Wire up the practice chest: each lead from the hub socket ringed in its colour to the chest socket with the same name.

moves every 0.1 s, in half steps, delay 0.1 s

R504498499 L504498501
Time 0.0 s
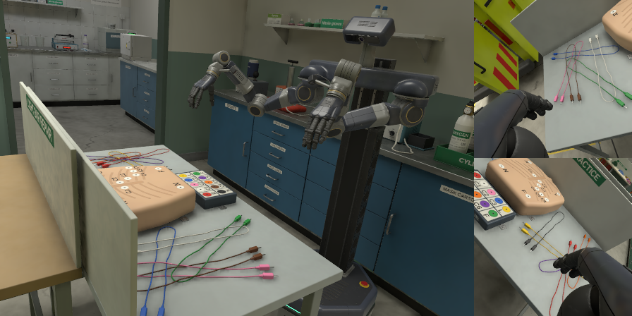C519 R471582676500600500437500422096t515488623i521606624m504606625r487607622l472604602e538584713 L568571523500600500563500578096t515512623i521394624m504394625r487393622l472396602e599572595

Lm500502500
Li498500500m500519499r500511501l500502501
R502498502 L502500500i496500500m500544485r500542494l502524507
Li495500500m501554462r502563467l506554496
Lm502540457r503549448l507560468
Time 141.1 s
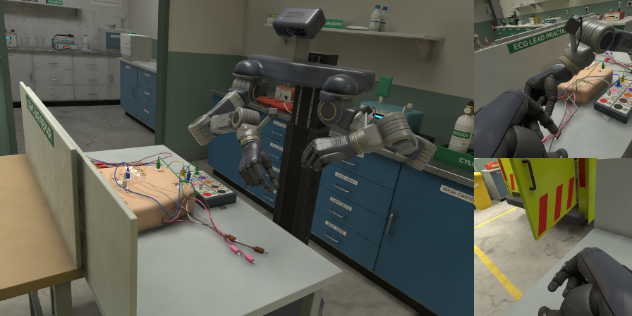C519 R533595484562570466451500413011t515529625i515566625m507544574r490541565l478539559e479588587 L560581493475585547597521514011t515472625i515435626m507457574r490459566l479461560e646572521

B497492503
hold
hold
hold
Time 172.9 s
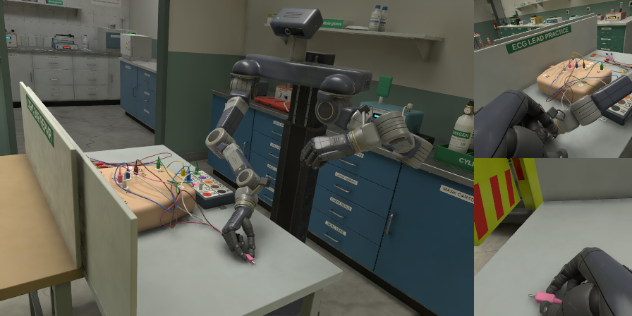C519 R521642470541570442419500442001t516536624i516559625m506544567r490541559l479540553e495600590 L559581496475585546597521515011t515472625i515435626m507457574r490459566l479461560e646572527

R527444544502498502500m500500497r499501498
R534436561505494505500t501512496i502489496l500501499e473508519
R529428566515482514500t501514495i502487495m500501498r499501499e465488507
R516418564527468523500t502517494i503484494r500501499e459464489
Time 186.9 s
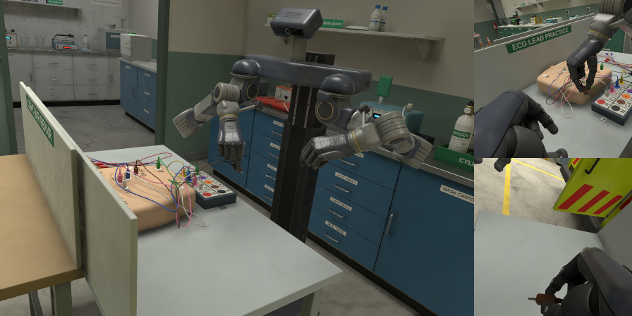C519 R508596527507600501516500401000t514536624i516557626m507545563r490543556l478542551e458585606 L559581496475585546597521515011t515472625i515435626m507457574r490459566l479461560e646572527

R473492593488452535500
R473500593484452536500
R473504593482450534500e469518585
R474510586478448533500e478528600
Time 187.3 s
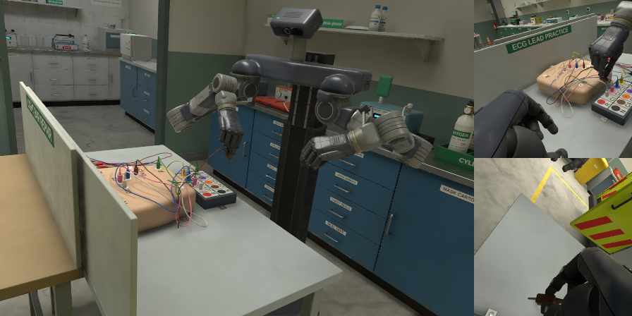C519 R501594546481598488551500414000t514536624i516557626m507545563r490543556l478542551e451588622 L559581496475585546597521515011t515472625i515435626m507457574r490459566l479461560e646572527

R476518580473444531500e493544613
R480528569469444530500t504525490i504475489
R482536556464444527500i504474488
R486552543465448521500t504523491i504476490
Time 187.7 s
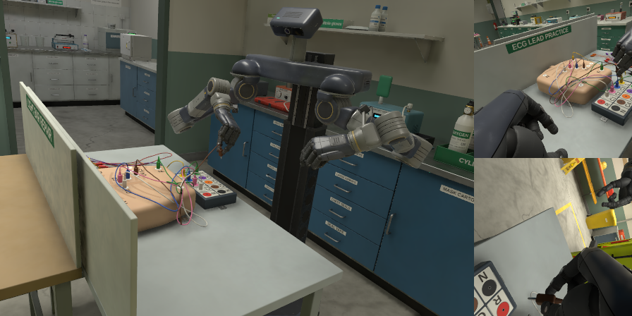C519 R496599561470585458582500442000t514536624i517557626m507545563r490543556l478542551e455601650 L559581496475585546597521515011t515472625i515435626m507457574r490459566l479461560e646572527

R488570535468454516500t503518494i502482493r500500499
R490578524478466512500i503481492e602562601
R492580514487484507500t503521492i504478491e584536568
R495574507t504524491i504476490e561522543
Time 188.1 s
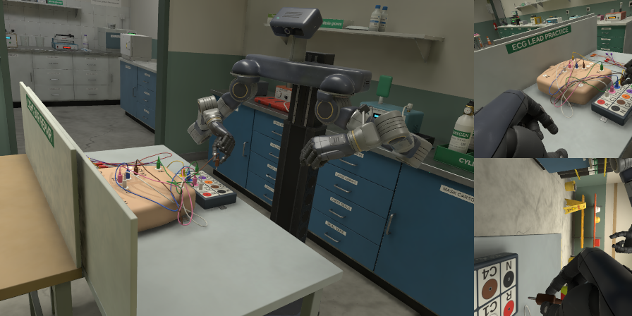C519 R494613566478571434595500468001t515535625i518557626m507545563r490543556l478542551e477615672 L560581496475585546597521515011t515472625i515435626m507457574r490459566l479461560e646572527

R497558505t504526489i503474488e539510525
R499534504t504527488i504473487e519502513
R499514504t503520493i504480492e505500505
R501502504500498500500t502513496i502486495
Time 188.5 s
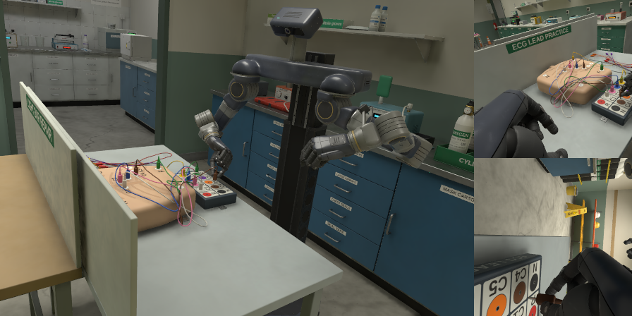C519 R494624566478571433595500469000t515536624i517557626m507545563r490543555l478542551e482617676 L559581496475585546597521515011t515472625i515435626m507457574r490459566l479461560e645572527

hold
Rt503513496
hold
hold
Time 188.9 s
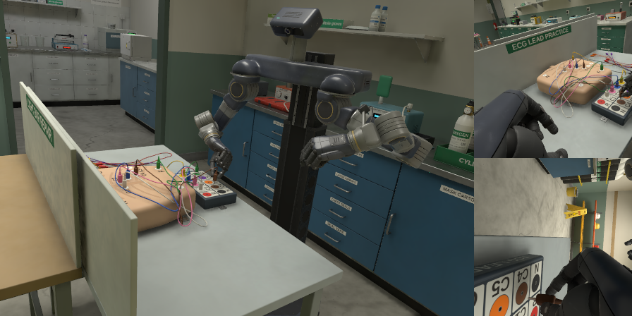C519 R494624567478570433595500470001t514535625i516558626m507545563r490543555l478542551e482617676 L559581496475585546597521515011t515472625i515435626m507457574r490459566l479461560e646572527

R499504506498500488500
R500508508494500481500
R499510506495502485500
R499510504
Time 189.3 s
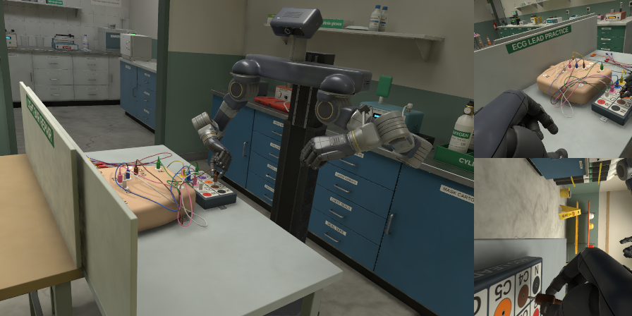C519 R494625567483571431595493470001t515535625i516557626m507545563r490543555l478542551e485617678 L559581496475585546597521515011t515472625i515435626m507457574r490459566l479461560e646572527

R498512502
R500512502
R500508502
hold
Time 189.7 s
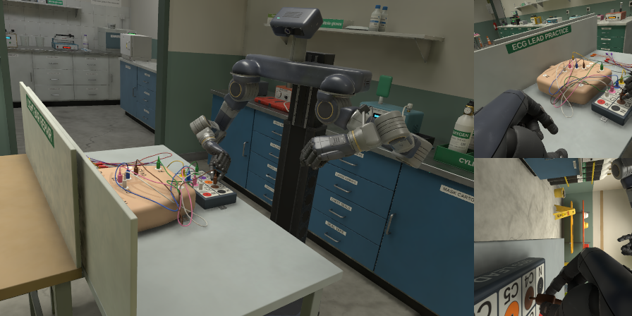C519 R494627567485571431595490469001t515535625i516558626m507545563r490543555l478542551e486617679 L559581496475585546597521515011t515472625i515435626m507457574r490459566l479461560e645572527

Rt503517495i503484494
Rt503519493i504481492
Rt503524491i504476490
R498506502500500498500t504527488i504473487
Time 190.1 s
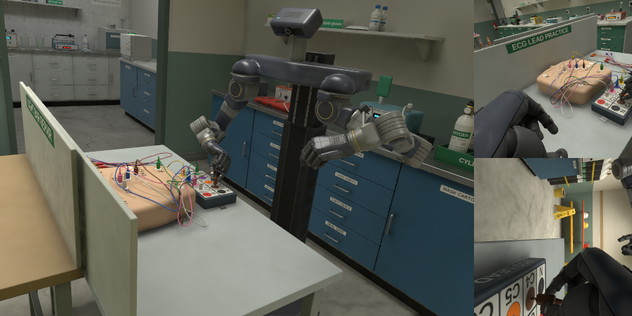C519 R494628567485570431595490469001t514536625i519557626m507545563r490543555l478542551e487617679 L559581496475585546597521515011t515472625i515435626m507457574r490459566l479461560e645572527

R496512503499500496500t505529487i503470485
R494514503499500494500i504470485
R494516503499500494500
R494516503499500496500
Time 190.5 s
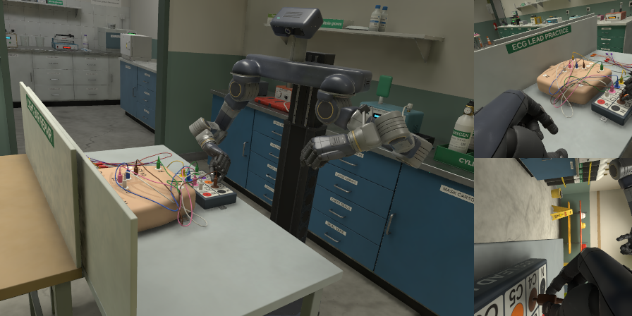C519 R494629567488570430594486469000t512536624i516558626m507545563r490543555l478542551e488617680 L560581496475585546597521515011t515472625i515435626m507457574r490459566l479461560e645572527

R494518503499500496500e496494509
R494520501499500496500e488490510
R494522501501500496500e487490508
R492524501501500496500t510527488i506470485e487490507
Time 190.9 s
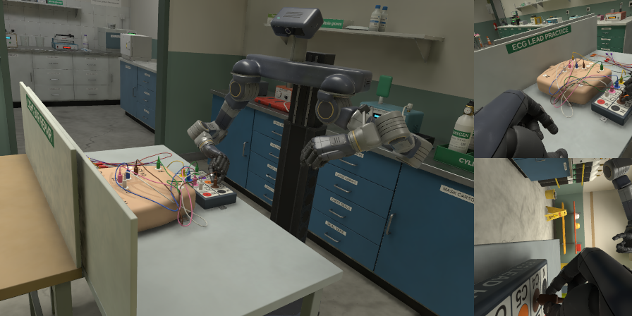C519 R494630568490569428594482470000t510537624i516558626m507545563r490543555l478542551e487616682 L560581496474585546597521515011t515472625i515435626m507457574r490459566l479461560e645572526

R492520501499500496500e489490506
hold
Rt508527488
R496516501504500501500
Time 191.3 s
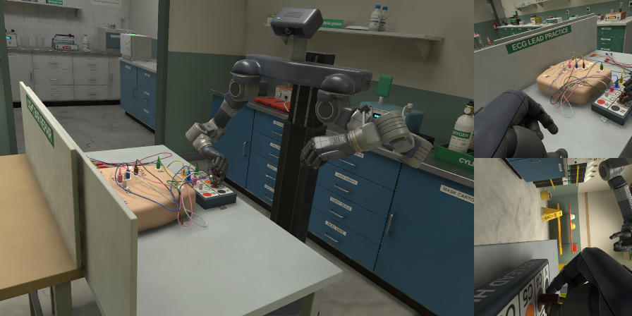C519 R493632568492568427593479470000t510538623i516559626m507545563r490543555l478542551e485614684 L560581496475585546597521515011t515472625i515435626m507457574r490459566l479461560e645572527

hold
hold
R498508502t507520492i504476490
R498502502t503507498i502492497
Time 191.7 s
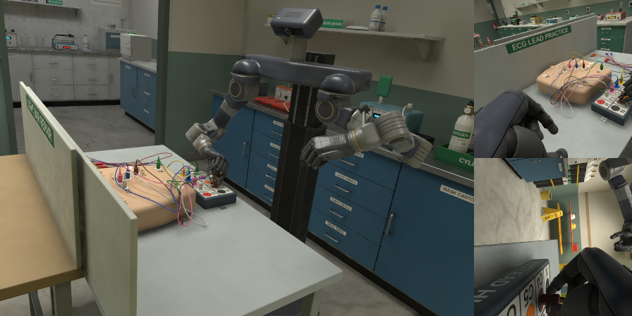C519 R493632568492569428593479470000t508539623i516559626m507545563r490543555l478542551e485614684 L560581496475585546597521515011t515472625i515435626m507457574r490459566l479461560e645572527

R500500502t500499500i499501500
R501498504t499498500i497502500
Rt500497500i499503500
Rt500496500i499503499
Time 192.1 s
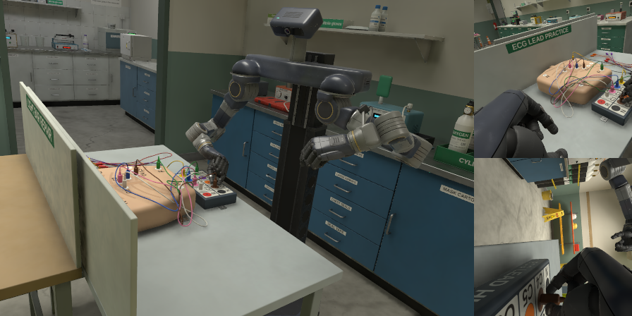C519 R493631568492570429593480470002t508537623i516561627m507545563r490543555l478542551e485614684 L559581496475585546597521515011t515472625i515435626m507457574r490459566l479461560e645572526

Rt503492501i499506499m500499505r500498504l500498504
Rt505494501i499504499m500499504r500499503l500499503
Rt505496501i500501500m500499507r500498506l501498506
Rt504499500i500499500m500500504l500500503
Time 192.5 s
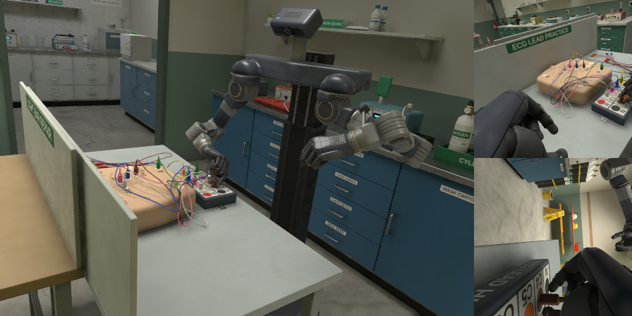C519 R493631568492570429593480470010t511530624i515566626m507544566r490542558l478540553e485614684 L559581496475585546597521515011t515472625i515435626m507457574r490459566l479461560e645572527

R501496504t502499500m499501504l500500503
R500480512m500500502r500500502l500500502
R497460525m500500502r500500502
R487440539m500500502r500500502
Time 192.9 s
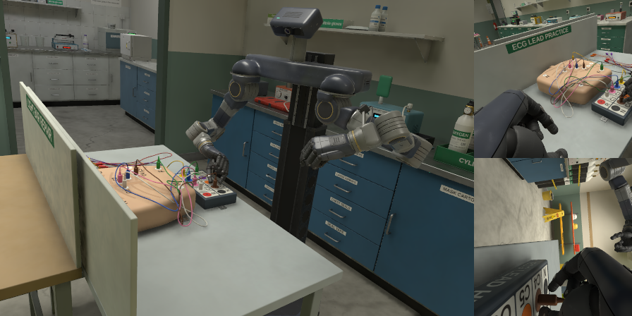C519 R493628570492570429593480470012t514529624i515566626m506544571r490540563l478540558e484612685 L559581496475585546597521515011t515472625i515435626m507457574r490459566l479461560e645572527

R470428548m500500502r500500502l501500501
R436434549r500500502
R405448546500502500500m500500501
R396464540506516497500l500499501e477468519
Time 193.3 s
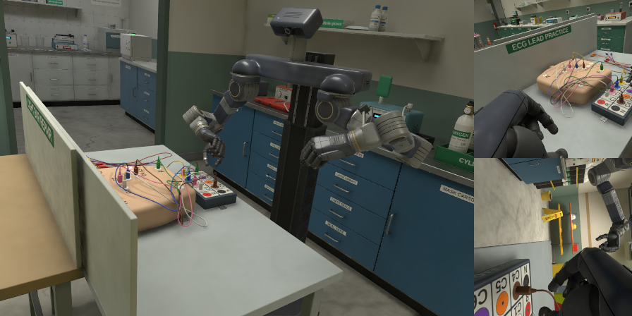C519 R486616578492570429593480470011t514528624i515566626m507544573r490540565l479540559e482608690 L560581496475585546597521515011t515472625i515435626m507457574r490459566l479461560e645572527

R399478535513532495500e484466525
R406488530519548492500e491468528
R415492526521560490500e495468527
R419494523522566488500
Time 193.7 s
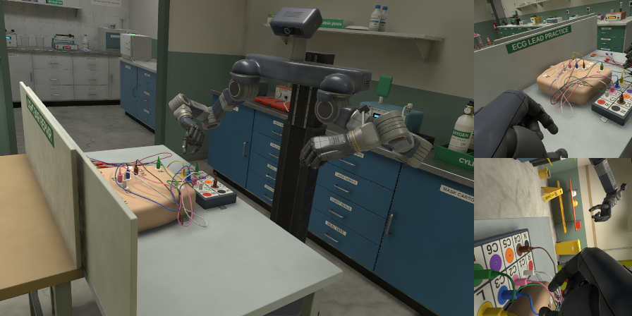C519 R463610586480576438583480448012t514528624i515566626m507544574r490540566l479539560e479601695 L559581496475585546597521515011t515472625i515435626m507457574r490459566l479461560e645572527

R419494523519568484500
R419496523517566481500
R417496524514566479500
R419496521512568477500e470464502
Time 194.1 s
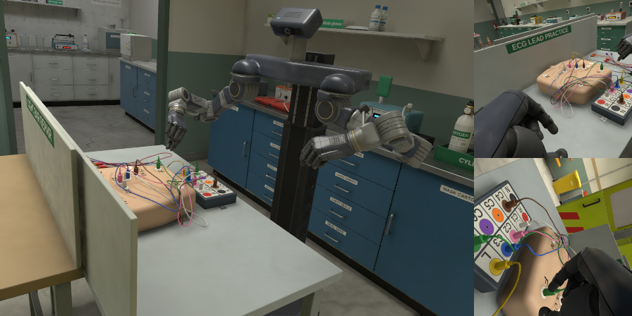C519 R445610592466587465545483412012t514528624i515566626m507544574r490540566l479539560e476594698 L559581496475585546597521515011t515472625i515435626m507457574r490459566l479461560e645572527

R421498523509570474500e469466498
R425500522505570473500e472478491
R427502522501570473500e475486486
R433502521497572472500e479494484
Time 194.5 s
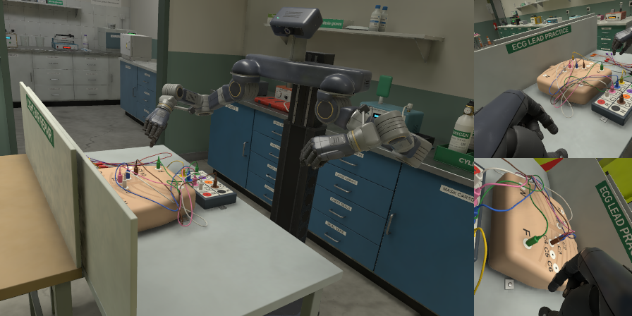C519 R425610599474596491486487402012t514528624i515566626m507544574r490540566l479539560e468587697 L559581496475585546597521515011t515472625i515435626m507457574r490459566l479461560e645572527

R437504520493572473500e481500483
R443506521489572476500e486508482
R447506520485572476500e490512481
R451506519482572479500e492514481
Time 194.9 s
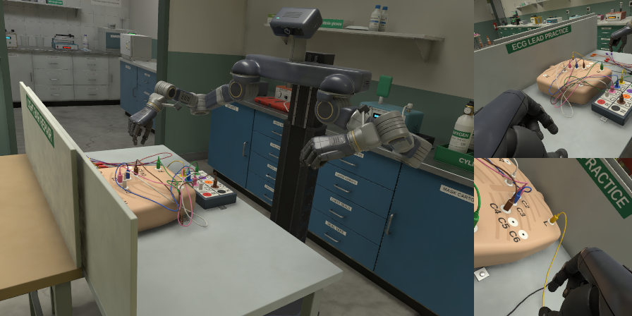C519 R412611603490599495435489425012t514528624i515566626m507544574r490540566l479539560e465588693 L559581496475585546597521515011t515472625i515435626m507457574r490459566l479461560e646572527

R455508519480570481500
R459510520477570484500
R463510519475572488500
R469512518474572491500e507536474
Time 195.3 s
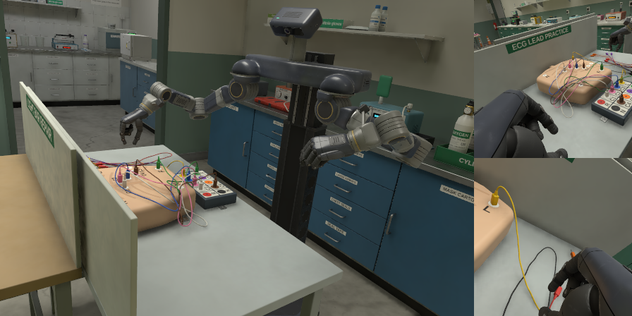C519 R403613606498599483407492464012t514528624i515566626m507544574r490540566l479539560e465592690 L559581496475585546597521515011t515472625i515435626m507457574r490459566l479461560e646572527

R472512515473572495500e507536472
R476514515471572499500e510540468
R480516512472570503500e511542463
R481518510473570507500e510540457
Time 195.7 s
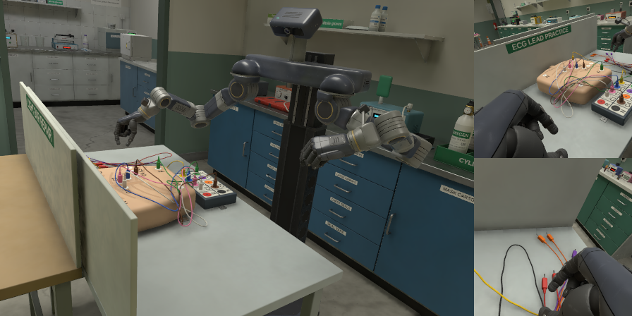C519 R396616610486593465404495526012t514528624i515566626m507544574r490540566l479539560e467603682 L559581496475585546597521515011t515472625i515435626m507457574r490459566l479461560e646572527

R483522509476572511500e509538451
R483524507476572515500e506534446
R483526505477572517500e499528443
R482530503481570520500e494520438
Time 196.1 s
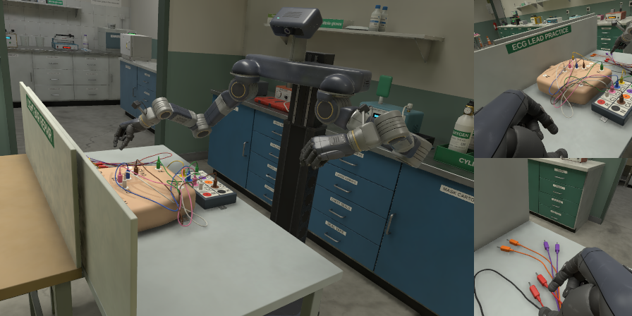C519 R391621611458583463431497573012t514528624i515566626m507544574r490540566l479539560e469610670 L559581496475585546597521515011t515472625i515435626m507457574r490459566l479461560e646572527

R482534501484568521500e488512435
R480542500487554519500
R478548500492538514500
R480546500497520507500
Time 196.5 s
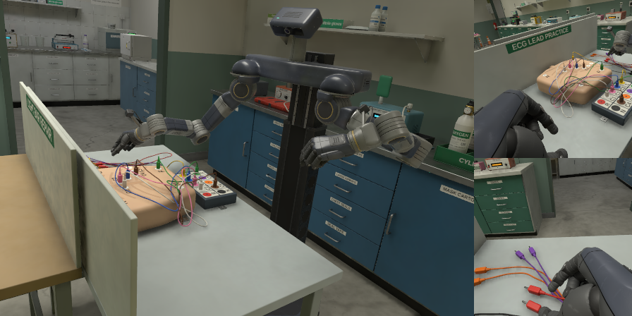C519 R386628611435573478467499594012t514528624i515566626m507544574r490540566l479539560e467612661 L559581496475585546597521515011t515472625i515435626m507457574r490459566l479461560e646572527

R484538501
R492522501
hold
R500500502
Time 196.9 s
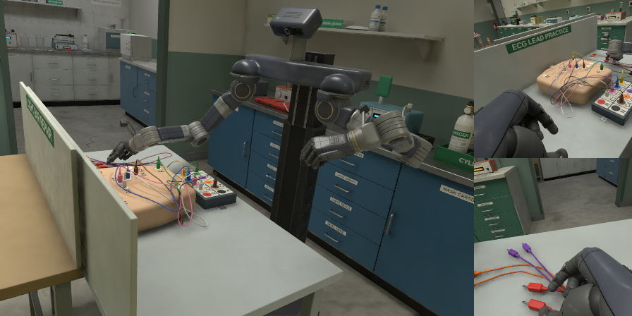C519 R382636611431571483475499597012t514528624i515566626m507544574r490540566l479539560e467613657 L559581496475585546597521515011t515472625i515435626m507457574r490459566l479461560e646572527

hold
R500500502
R496508499
R489518496498502500500
R485522495
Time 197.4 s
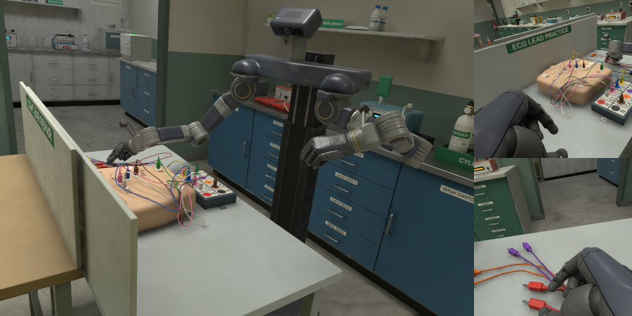C519 R382637611432571483475499597012t514528624i515566626m507544574r490540566l479539560e467613656 L559581496475585546597521515011t515472625i515435626m507457574r490459566l479461560e646572527

R483522495500502498500
R486518499
R489514498e491492496
hold
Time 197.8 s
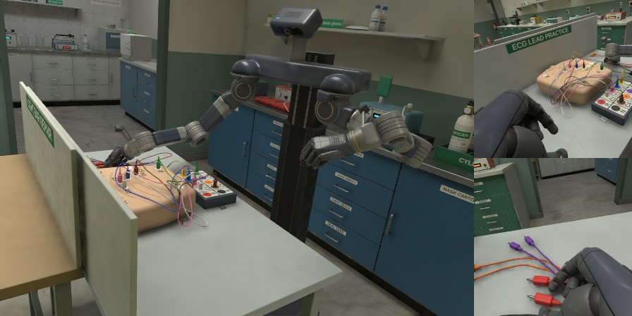C519 R378642610432571484477500597012t514528624i515566626m507544574r490540566l479539560e465612654 L559581496475585546597521515011t515472625i515435626m507457574r490459566l479461560e646572527

hold
R500502502498500500500l501501500
Rt500504500i500494500
hold
R500502502t500504500i501494500
